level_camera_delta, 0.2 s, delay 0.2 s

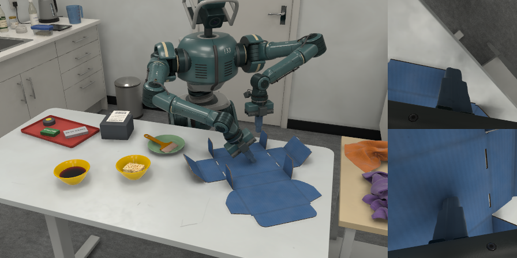R 215 794 1268, 56 82 10, 79 -56 23, 0. L 261 757 1447, 2 100 -7, 96 0 26, 0. Base. Camera 811, -1 46 89, 100 2 0

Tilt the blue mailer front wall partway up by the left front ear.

R499511501500500501500 L506490480500500500500 B500500500
